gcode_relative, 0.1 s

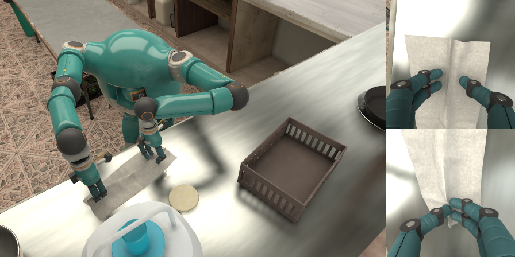R 640 57 40, 4 5 -100, 61 79 6, 0, tips 0 -7 144, 12 6 146, -12 6 146. L 454 189 18, 0 -1 -100, 52 86 -1, 27, tips 0 22 146, 12 -21 146, -12 -22 147. Camera 1063 426 816, -69 -11 -71, -15 99 0

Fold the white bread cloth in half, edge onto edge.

T1 G91 G1 X0.0 Y0.0 Z0.0 A0.0 B0.0 C0.0 S0.4
T2 G91 G1 X0.0 Y0.0 Z0.0 A0.0 B0.0 C0.0 S21.5
T2 M100 (thumb) 0.0 -4.9 -0.1
T2 M100 (index) 0.0 3.2 1.1
T2 M100 (middle) 0.0 5.0 1.0
